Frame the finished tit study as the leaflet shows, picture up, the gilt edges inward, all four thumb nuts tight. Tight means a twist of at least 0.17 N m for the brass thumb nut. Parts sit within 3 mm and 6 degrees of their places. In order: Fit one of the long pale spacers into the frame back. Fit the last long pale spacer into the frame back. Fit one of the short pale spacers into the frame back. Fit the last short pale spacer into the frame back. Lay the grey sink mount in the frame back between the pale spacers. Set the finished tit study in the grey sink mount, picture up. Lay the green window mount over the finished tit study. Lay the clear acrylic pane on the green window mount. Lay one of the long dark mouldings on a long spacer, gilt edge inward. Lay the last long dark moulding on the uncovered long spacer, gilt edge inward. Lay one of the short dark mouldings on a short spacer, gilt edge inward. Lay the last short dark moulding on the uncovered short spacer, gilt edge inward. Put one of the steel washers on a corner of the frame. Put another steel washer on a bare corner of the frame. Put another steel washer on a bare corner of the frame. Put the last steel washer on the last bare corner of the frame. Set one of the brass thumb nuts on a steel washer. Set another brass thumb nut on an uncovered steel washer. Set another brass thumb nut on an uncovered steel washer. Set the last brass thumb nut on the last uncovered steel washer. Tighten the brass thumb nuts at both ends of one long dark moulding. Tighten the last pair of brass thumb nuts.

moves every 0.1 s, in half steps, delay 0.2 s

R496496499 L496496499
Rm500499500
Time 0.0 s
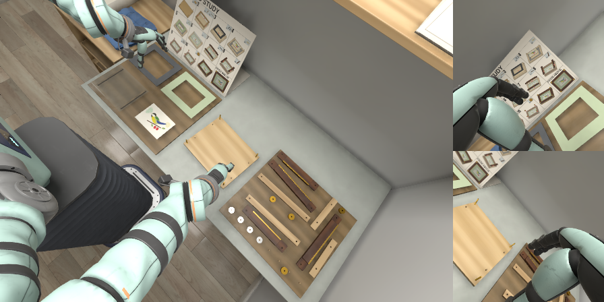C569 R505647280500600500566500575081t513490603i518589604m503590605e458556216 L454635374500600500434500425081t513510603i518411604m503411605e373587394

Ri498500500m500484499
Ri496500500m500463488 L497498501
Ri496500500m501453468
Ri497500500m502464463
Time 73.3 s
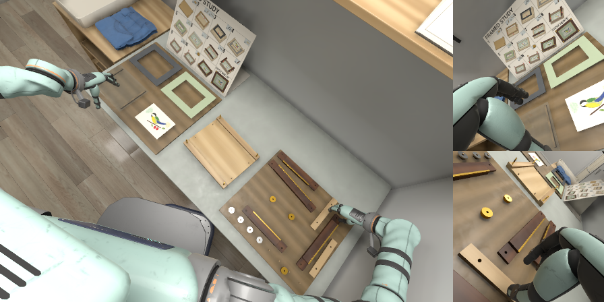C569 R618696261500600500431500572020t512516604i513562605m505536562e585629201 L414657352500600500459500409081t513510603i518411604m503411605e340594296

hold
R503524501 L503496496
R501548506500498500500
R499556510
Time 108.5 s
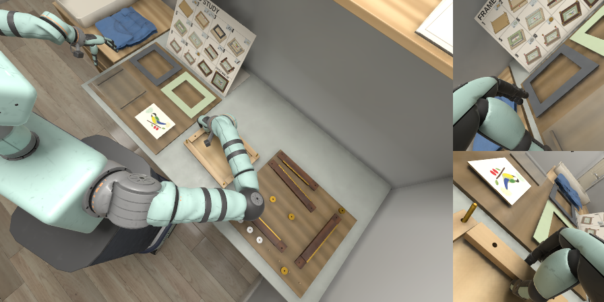C569 R493711351498600501435498576011t513522604i513554604m505538553e530656265 L393678411500600500437500422081t513510603i518411604m503411605e306621378

hold
hold
R499500499
R499498499
hold
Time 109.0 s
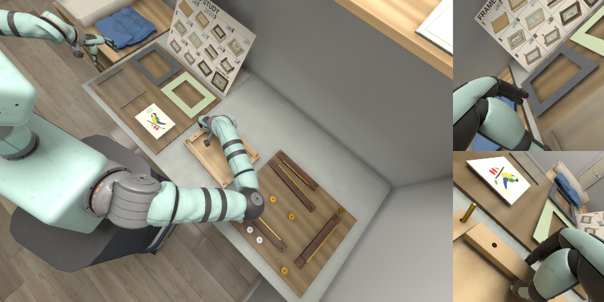C569 R493712350498600501435498576011t513522604i513554604m505538553e530656265 L393678411500600500437500422081t513510603i518411604m503411605e306621378

hold
R500496497
hold
hold
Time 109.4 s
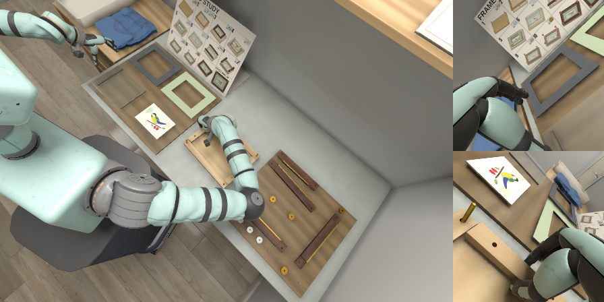C569 R493711350498600501435498576011t513522604i513554604m505538553e530656264 L393678411500600500437500422081t513510603i518411604m503411605e306621378

R499494499500500503500
hold
R501494499
hold
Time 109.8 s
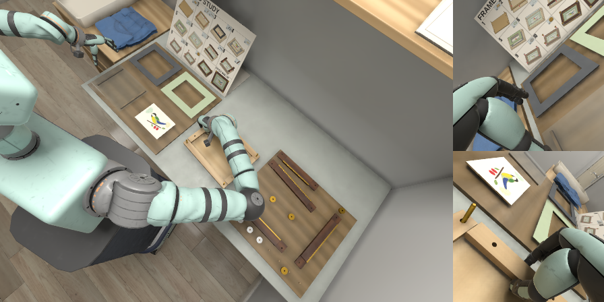C569 R493711350497600501435497576011t513522604i513554604m505538553e530656264 L393678411500600500437500422081t513510603i518411604m503411605e306621378

R499500499
R499504499
R499504499
R500504497499500501500
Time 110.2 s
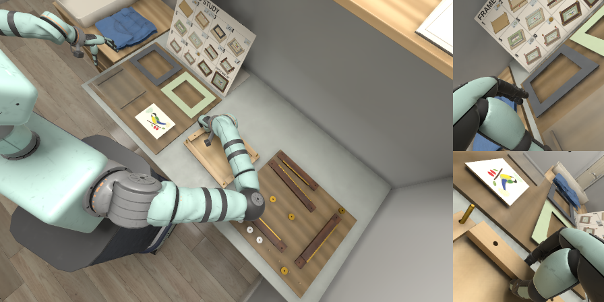C569 R494711351497600501435497576011t514522604i513554604m505538553e530656264 L393678411500600500437500422081t513510603i518411604m503411605e306621378

R499504499499498501500
R499504499499498501500
R500506497499500501500
R502506496499504501500
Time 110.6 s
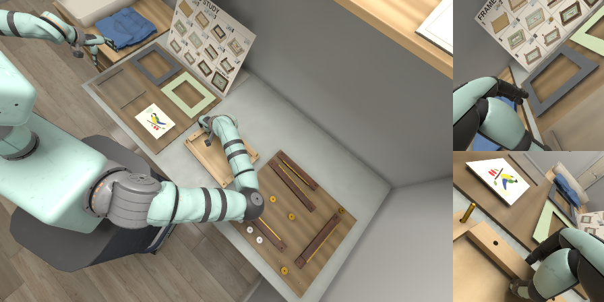C569 R493711351496600500435497576011t514522604i513554604m505538553e530656265 L393678411500600500437500422081t513510603i518411604m503411605e306621378

R500504497t500511498
R499500499500500500500t500507498i501495499
R499498499500498500500t499504499
Ri500497499
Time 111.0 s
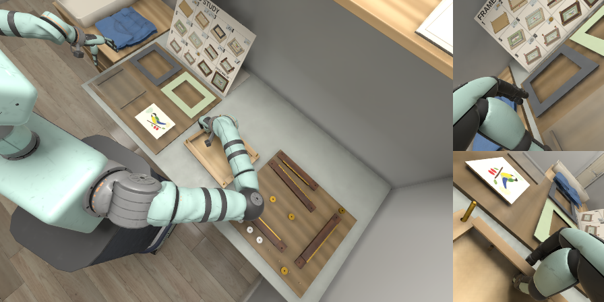C569 R494712350495600500436497577000t514531602i514546602m505538552e530656265 L393678411500600500437500422081t513510603i518411604m503411605e306621378

Rt500504499i501496499
hold
hold
R499490499t500504499i500496499
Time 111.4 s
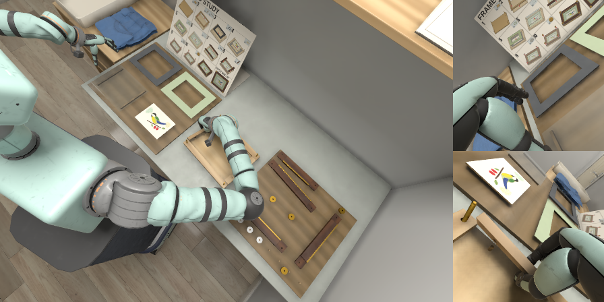C569 R494712350495600499435497576000t514533602i514545603m505538552e530656265 L393678411500600500437500422081t513510603i518411604m503411605e306621378

R499484499
R500480497t500504499i500496499
R503482494500504500500t500505499i501495498
R510488485501518499500
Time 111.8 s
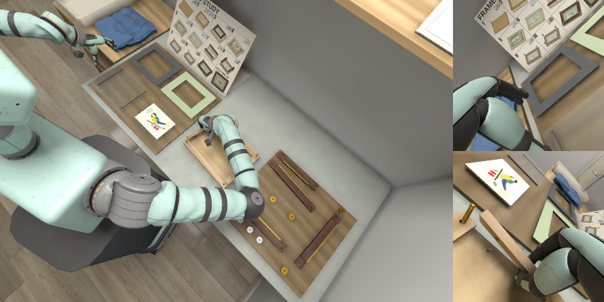C569 R494710350495600500435497576000t514533602i514545603m505538552e530655265 L393678411500600500437500422081t513510603i518411604m503411605e306621378

R519494477500530497500
R521496472499532499500
R522496471499532499500
R524496473500534497500
